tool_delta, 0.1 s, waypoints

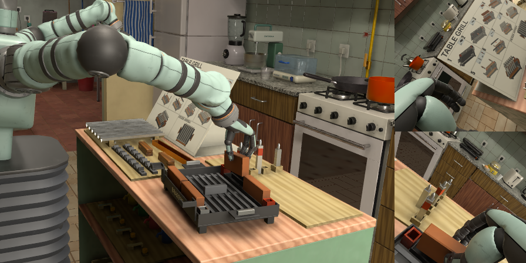R 116 362 1097, -5 99 13, 94 0 35, 14, tips 13 25 105, 19 50 106, 4 52 105. L -255 223 1797, 0 100 -1, -100 0 -2, 40, tips 13 -13 104, 18 -65 105, 3 -66 105. Base. Camera 1340, 1 27 96, 100 -4 0

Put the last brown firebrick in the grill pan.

R500500500500500500487t502513496i499491497m500497498 L500500500501501499501t500500500i500500500m500500500 B500501500
